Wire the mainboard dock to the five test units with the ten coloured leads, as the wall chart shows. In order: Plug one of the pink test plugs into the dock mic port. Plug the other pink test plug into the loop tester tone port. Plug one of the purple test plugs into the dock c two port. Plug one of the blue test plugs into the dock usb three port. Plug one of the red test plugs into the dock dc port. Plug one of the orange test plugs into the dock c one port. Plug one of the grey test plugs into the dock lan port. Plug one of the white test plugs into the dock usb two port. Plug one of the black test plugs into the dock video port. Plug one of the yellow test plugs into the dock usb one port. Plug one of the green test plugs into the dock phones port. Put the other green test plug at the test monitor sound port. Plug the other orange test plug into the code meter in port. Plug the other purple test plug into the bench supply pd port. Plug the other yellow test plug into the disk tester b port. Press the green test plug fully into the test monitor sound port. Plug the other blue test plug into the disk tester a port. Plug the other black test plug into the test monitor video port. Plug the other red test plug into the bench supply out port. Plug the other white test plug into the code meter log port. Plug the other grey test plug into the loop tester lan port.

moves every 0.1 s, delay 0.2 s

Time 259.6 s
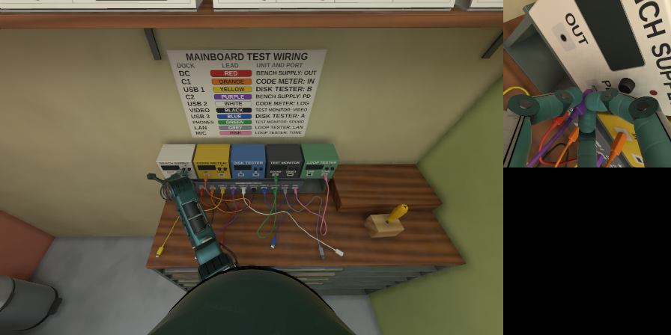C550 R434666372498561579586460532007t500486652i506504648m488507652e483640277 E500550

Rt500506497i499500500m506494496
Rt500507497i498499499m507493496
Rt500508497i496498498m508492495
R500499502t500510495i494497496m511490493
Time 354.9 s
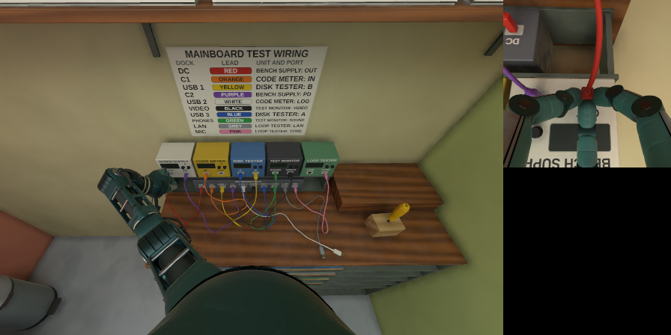C550 R418662369497568573412464530002t500486652i512507652m498501647e453616288 E500550

R499503503509502501500
R499501503509502500500
R499501501506501500500
hold
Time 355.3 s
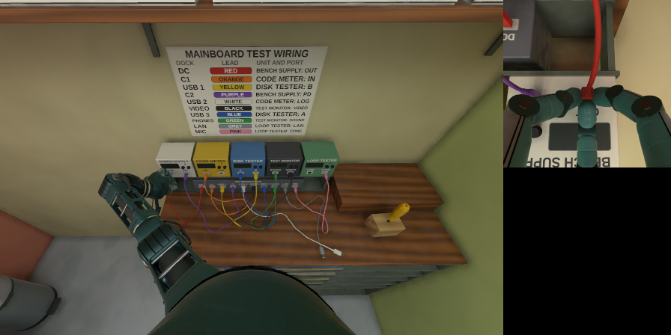C550 R418663371498561579413460528002t500487652i512507652m498501647e453617287 E500550

R501500500
hold
hold
R501500501
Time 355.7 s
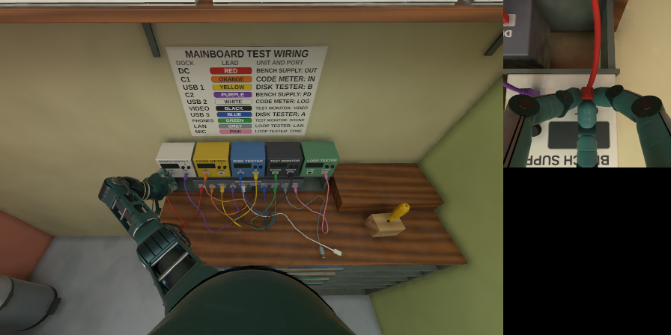C550 R417663371498558582413459527002t500487652i512507652m498501647e453618286 E500550

R501500502
R501500503
R500500504
R500500504
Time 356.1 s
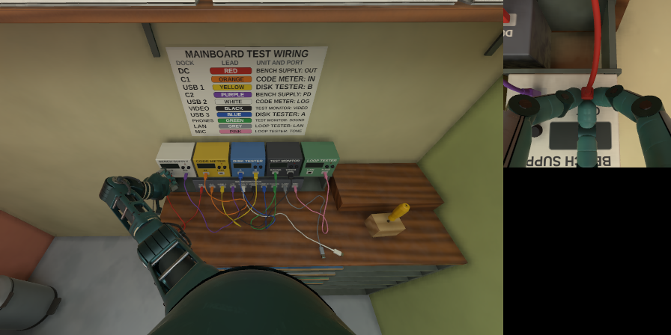C550 R418663371498558581413459527002t500487652i512507652m498501647e453618286 E500550

R500500504
R500499503i486491491
Rt500511494i485490490m503498498
Rt500512493i483489489m505497497
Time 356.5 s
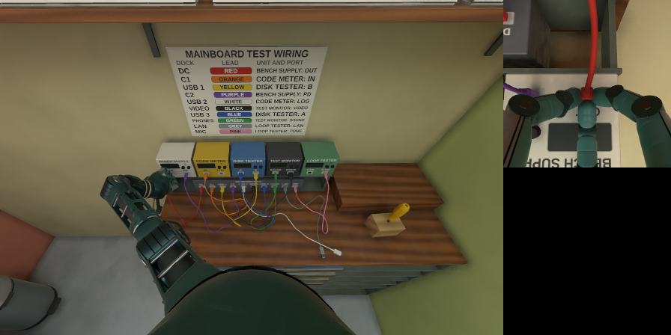C550 R418663373498558581413459527002t500486652i512507652m498501647e453617287 E500550

Rt500513493i483489489
Rt500515492i480487486m508495495
R501501503t500518490i476485483m511493492
R501502505i476485482
R501502506t500519489i476485482
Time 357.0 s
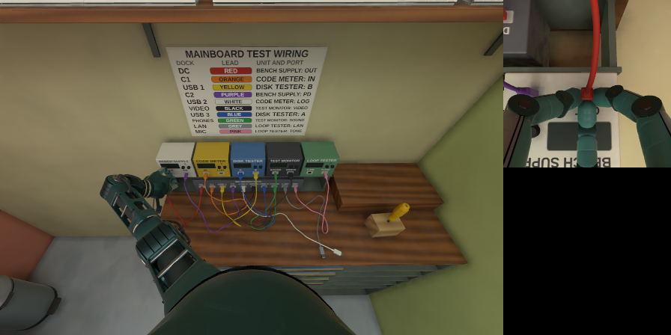C550 R418663373498558581413459527002t500487651i511507652m499501647e453616288 E500550

R501503508i476485482
R501503510
R501503511
R501503510
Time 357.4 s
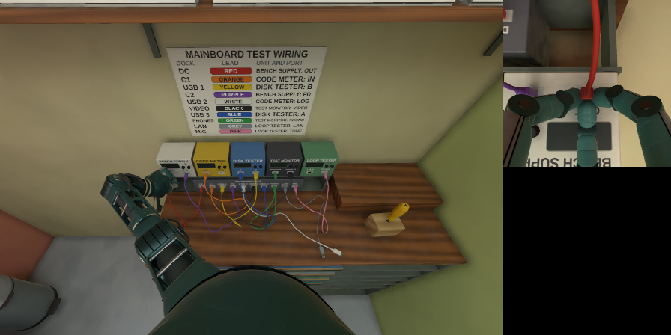C550 R417663374498558581413459527001t500487651i511506652m499501646e452615289 E500550

hold
hold
R501504509t500520488i474484480m512493491
Rt500521488i473483479m513492490
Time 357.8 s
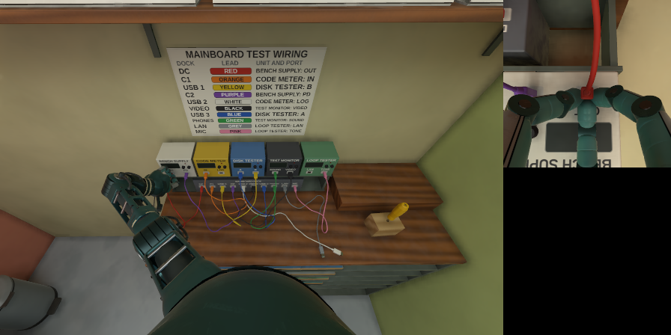C550 R417663375498558581413459527001t500487651i511506652m499500646e451614291 E500550

R502505509i473483479
Rt500521487i473483478
R502505507i473483479
R502505508i473483479m514492490
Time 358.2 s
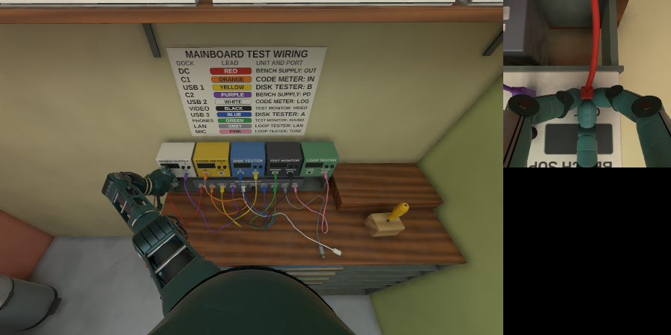C550 R417663376498558581413459527001t500487651i511506652m499500646e451613291 E500550

Ri473483479
Ri473483478
Ri473483478
Ri473483478
R502505507t500520488i474484480m512493491
R501503501t500518490i477485483m510494494
R500501496t500516491i478486484m508495495
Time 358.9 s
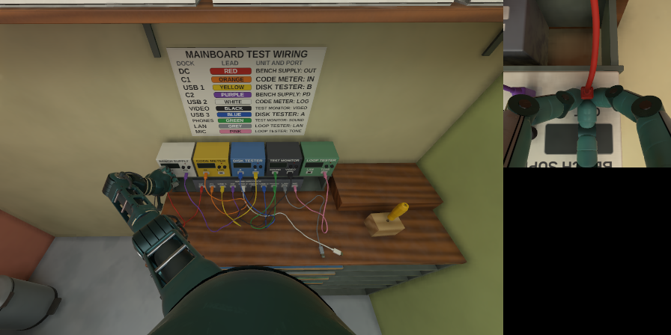C550 R417663376498558582413459527001t500487651i511506651m499500646e451613291 E500550

R500500496t500515492i480486486m507496496
Ri481487486m506496496
Rt500514493i481487487
Rt500512494i483488489m504497498
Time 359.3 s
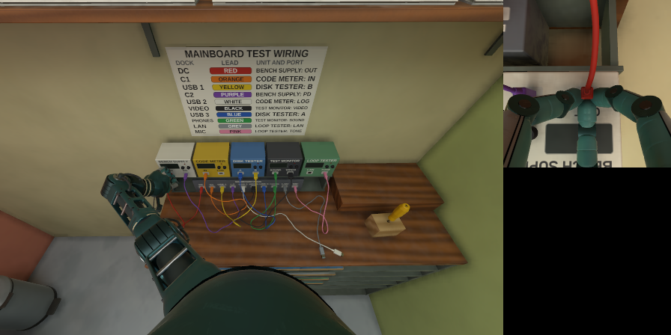C550 R417663374498558582413459527001t500487651i511506652m499501647e452615287 E500550

Rt500514493i482488488m505497497
Ri482488488
Rt500510494i486490491m503498497
R500500500t500503498i495497497m501499499
R500500502t500499500i501500500m499500500
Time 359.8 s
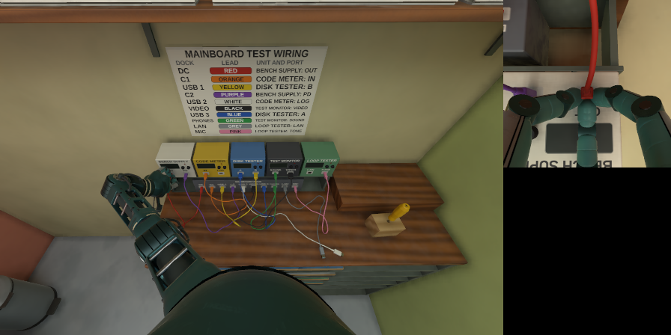C550 R418663374498558582413459527002t500487652i511507652m499501647e452615288 E500550

R500500501t500499500i501501500m499501501
R500500499t500498500i501501500m498501501
R500501497t500498500i502501500m497502501
R500501495t500497499i503502499m496502500
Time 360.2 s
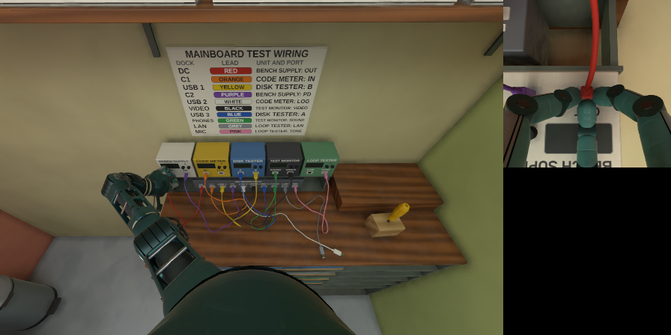C550 R417663375498558581413459527004t500485652i513507652m499501647e452614289 E500550

R500500493t500497500
R500499492t500499500i502501500m494504502
R501500494m492505504
Rm491505504
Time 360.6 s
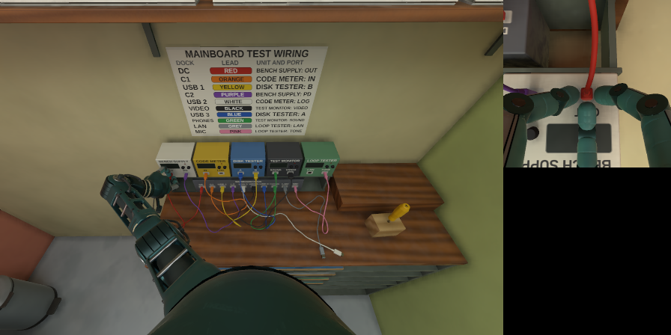C550 R418663373498558581413459527011t500482652i515509652m495503647e453616287 E500550

R500500500t500500501m493504503
hold
R500498499t500497500i503501500m495503501
R500491493t500496500m495503501
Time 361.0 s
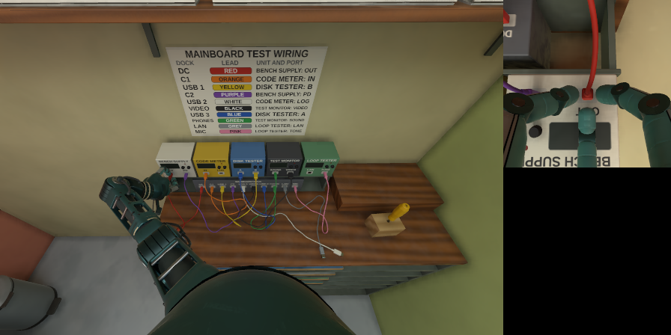C550 R418663371498558581413459527018t500482652i516510652m487507651e453618286 E500550

R501484487502502501500
R507487486508508507500
R516495487516516512500
R528502484520521514500
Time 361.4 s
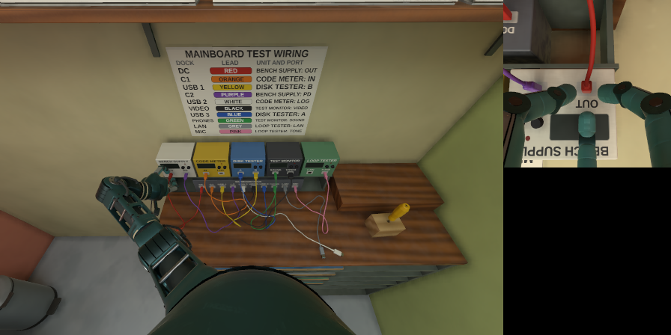C550 R418661369498558581413459527026t500478652i518511652m482511652e454620284 E500550

R538505479521524514500
R548506474520525513500
R554505472519525511500
R558501475519525510500
